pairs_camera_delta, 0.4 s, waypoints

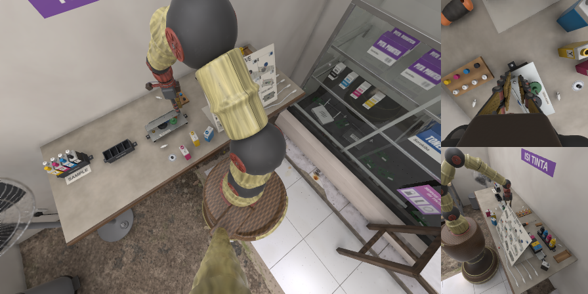R -225 -205 852, 1 39 92, 17 91 -38, 18. Base. Camera 1649, -1 -39 -92

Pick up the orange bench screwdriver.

position x=-1 y=-5 z=-9 rotation rx=-0.1 ry=+0.4 rz=-0.2 grip=+29 | base forward=+0 left=+0 turn_left=+0.0
